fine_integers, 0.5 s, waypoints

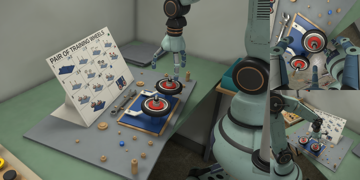R 271 -89 185, 0 0 -100, -100 -4 0, 129, tips 0 -73 147, 63 36 147, -63 36 147. Base. Camera 35 789 644, 35 -77 -53, -91 -42 0
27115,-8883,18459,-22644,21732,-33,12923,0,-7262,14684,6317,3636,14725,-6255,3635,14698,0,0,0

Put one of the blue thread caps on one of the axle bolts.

27217,-11510,19106,-28235,13722,-20,9587,0,-5958,14691,4622,2681,14715,-4420,2561,14689,-6,16,0
